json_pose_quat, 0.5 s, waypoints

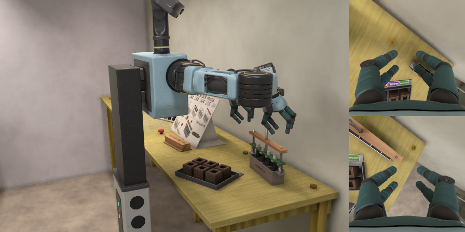R 420 -272 261, 33 -3 -94, 49 -85 20, 40, tips 19 -28 131, 19 28 131, -19 28 131, -19 -29 131. L 498 108 202, 35 -11 -93, 50 -82 29, 37, tips 18 26 131, 19 -27 131, -19 -26 131, -19 27 131. Base. Camera -352 -1272 622, 32 92 -24, 94 -34 -4
{"right": {"position": [0.420, -0.272, 0.261], "rotation": [0.060, 0.948, 0.269, 0.157], "gripper": 0.040, "thumb": [0.019, -0.028, 0.131], "index": [0.019, 0.028, 0.131], "middle": [-0.019, 0.028, 0.131], "ring": [-0.019, -0.029, 0.131]}, "left": {"position": [0.498, 0.108, 0.202], "rotation": [0.104, 0.940, 0.285, 0.157], "gripper": 0.037, "thumb": [0.018, 0.026, 0.131], "index": [0.019, -0.027, 0.131], "middle": [-0.019, -0.026, 0.131], "ring": [-0.019, 0.027, 0.131]}, "base": [0.000, 0.000, 0.000]}

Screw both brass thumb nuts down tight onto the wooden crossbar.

{"right": {"position": [0.466, -0.277, 0.233], "rotation": [0.014, 0.993, 0.026, 0.110], "gripper": 0.036, "thumb": [0.019, -0.026, 0.131], "index": [0.019, 0.026, 0.131], "middle": [-0.019, 0.027, 0.131], "ring": [-0.019, -0.027, 0.131]}, "left": {"position": [0.504, 0.123, 0.130], "rotation": [0.047, 0.967, 0.238, 0.079], "thumb": [0.018, 0.027, 0.131], "index": [0.019, -0.026, 0.131], "middle": [-0.019, -0.027, 0.131]}, "base": [0.000, 0.000, -0.001]}
